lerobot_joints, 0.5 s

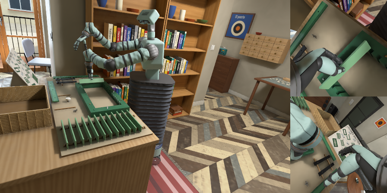R joints 77 17 -17 71 85 -113 32, 613 -26 300, 0 0 -100, 70 72 0, 81, tips 13 -10 103, 18 89 104, 3 90 105. L joints 69 26 -53 74 105 -123 30, 505 103 86, -27 60 -76, -31 69 65, 1, tips 13 -32 104, 20 -46 106, 4 -46 105. Torso joints 255. Base. Camera 275 1520 600, -15 -90 -40, -99 11 13
{"right_j1.pos": 77.2, "right_j2.pos": 17.1, "right_j3.pos": -16.6, "right_j4.pos": 71.1, "right_j5.pos": 84.5, "right_j6.pos": -112.9, "right_j7.pos": 32.5, "right_grip.pos": 100, "right_thumb_x.pos": 12.7, "right_thumb_y.pos": -10.4, "right_thumb_z.pos": 103.3, "right_index_x.pos": 17.8, "right_index_y.pos": 89.1, "right_index_z.pos": 104.2, "right_middle_x.pos": 3.4, "right_middle_y.pos": 89.7, "right_middle_z.pos": 105.3, "left_j1.pos": 68.6, "left_j2.pos": 25.9, "left_j3.pos": -53.3, "left_j4.pos": 73.7, "left_j5.pos": 104.9, "left_j6.pos": -122.7, "left_j7.pos": 30.2, "left_grip.pos": 1, "left_thumb_x.pos": 12.7, "left_thumb_y.pos": -32.2, "left_thumb_z.pos": 104.3, "left_index_x.pos": 20.2, "left_index_y.pos": -45.8, "left_index_z.pos": 105.7, "left_middle_x.pos": 4.5, "left_middle_y.pos": -45.8, "left_middle_z.pos": 105.3, "t1.pos": 254.7, "forward.pos": 0.0, "left.pos": 0.0, "turn_left.pos": 0.0}

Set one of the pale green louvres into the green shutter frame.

{"right_j1.pos": 77.2, "right_j2.pos": 17.1, "right_j3.pos": -16.6, "right_j4.pos": 71.0, "right_j5.pos": 84.5, "right_j6.pos": -112.9, "right_j7.pos": 32.4, "right_grip.pos": 100, "right_thumb_x.pos": 12.6, "right_thumb_y.pos": -10.3, "right_thumb_z.pos": 103.3, "right_index_x.pos": 17.8, "right_index_y.pos": 89.0, "right_index_z.pos": 104.3, "right_middle_x.pos": 3.4, "right_middle_y.pos": 89.6, "right_middle_z.pos": 105.3, "left_j1.pos": 67.3, "left_j2.pos": 26.5, "left_j3.pos": -52.6, "left_j4.pos": 75.5, "left_j5.pos": 103.0, "left_j6.pos": -121.3, "left_j7.pos": 28.8, "left_grip.pos": 0, "left_thumb_x.pos": 13.9, "left_thumb_y.pos": -45.9, "left_thumb_z.pos": 99.1, "left_index_x.pos": 17.9, "left_index_y.pos": -38.2, "left_index_z.pos": 102.8, "left_middle_x.pos": 4.3, "left_middle_y.pos": -38.3, "left_middle_z.pos": 101.5, "t1.pos": 254.8, "forward.pos": 0.0, "left.pos": 0.1, "turn_left.pos": 0.0}
